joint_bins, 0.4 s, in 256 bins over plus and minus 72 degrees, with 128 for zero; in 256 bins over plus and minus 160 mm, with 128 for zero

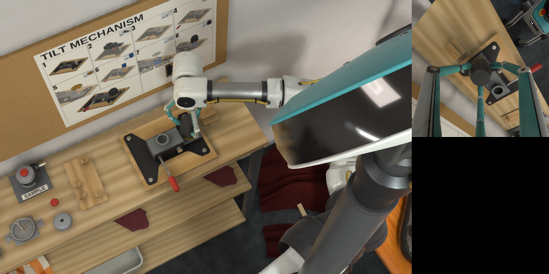R joints 61 41 -72 95 68 -89 -52, 602 -216 89, 0 1 -100, -21 98 1, 52, tips 0 -32 199, 28 16 199, -28 16 199. Torso joints 433. Base. Camera -82 255 1610, 36 -28 -89, -62 -79 0

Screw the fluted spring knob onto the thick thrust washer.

127 128 128 127 127 129 128 54 128 128 128 128 128 128 128 128 128 128 128 128 128
